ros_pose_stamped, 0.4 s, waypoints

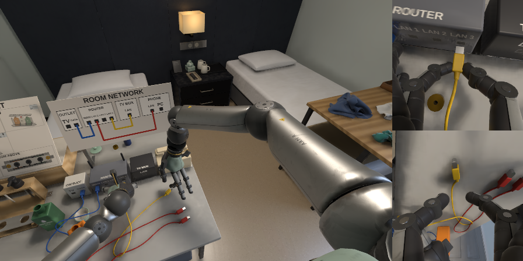R 570 -54 860, -19 30 -94, -85 -53 0, 22, tips 0 -21 145, 23 102 129, 0 19 147, -23 102 129. L 624 129 829, 70 6 -71, 7 -100 -2, 8, tips 0 14 144, 23 -78 145, 0 -12 146, -23 -79 145. Base. Camera 135 -27 1541, 69 -24 -68, -33 -95 0
right_pose: {position: {x: 0.5696, y: -0.0542, z: 0.8603}, orientation: {x: -0.861, y: 0.476, z: 0.155, w: 0.086}}
right_gripper: {position: 0.0218}
right_thumb: {thumb_x: 0.0000, thumb_y: -0.0207, thumb_z: 0.1445}
right_index: {index_x: 0.0230, index_y: 0.1022, index_z: 0.1291}
right_middle: {middle_x: 0.0000, middle_y: 0.0188, middle_z: 0.1465}
right_ring: {ring_x: -0.0230, ring_y: 0.1024, ring_z: 0.1290}
left_pose: {position: {x: 0.6240, y: 0.1289, z: 0.8293}, orientation: {x: -0.924, y: -0.029, z: -0.381, w: 0.021}}
left_gripper: {position: 0.0079}
left_thumb: {thumb_x: 0.0000, thumb_y: 0.0136, thumb_z: 0.1436}
left_index: {index_x: 0.0230, index_y: -0.0778, index_z: 0.1447}
left_middle: {middle_x: 0.0000, middle_y: -0.0120, middle_z: 0.1458}
left_ring: {ring_x: -0.0230, ring_y: -0.0787, ring_z: 0.1447}
base: {forward: 0.0000, left: 0.0000, turn_left: 0.000}

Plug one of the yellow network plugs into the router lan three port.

right_pose: {position: {x: 0.5695, y: -0.0542, z: 0.8605}, orientation: {x: -0.861, y: 0.476, z: 0.155, w: 0.086}}
right_gripper: {position: 0.0216}
right_thumb: {thumb_x: 0.0000, thumb_y: -0.0200, thumb_z: 0.1446}
right_index: {index_x: 0.0230, index_y: 0.1023, index_z: 0.1290}
right_middle: {middle_x: 0.0000, middle_y: 0.0181, middle_z: 0.1465}
left_pose: {position: {x: 0.6351, y: 0.1278, z: 0.8301}, orientation: {x: -0.924, y: -0.029, z: -0.381, w: 0.021}}
left_gripper: {position: 0.0000}
left_thumb: {thumb_x: 0.0000, thumb_y: -0.0125, thumb_z: 0.1289}
left_middle: {middle_x: 0.0000, middle_y: 0.0272, middle_z: 0.1190}
left_ring: {ring_x: -0.0230, ring_y: -0.0784, ring_z: 0.1449}
